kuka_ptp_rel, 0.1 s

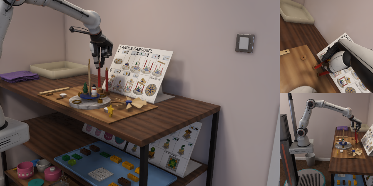R joints 9 18 91 17 43 -55, 739 -16 173, 5 2 -100, 95 30 6, 4, tips 22 52 176, 33 75 178, 9 80 178, -14 58 80, -31 58 73. Torso joints 473. Base. Camera -521 -1034 456, 83 49 -27, 51 -86 3

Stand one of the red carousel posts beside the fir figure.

PTP_REL {A1 0.58, A2 -3.12, A3 3.78, A4 1.30, A5 -0.05, A6 -2.29}
GRIP(0.0)
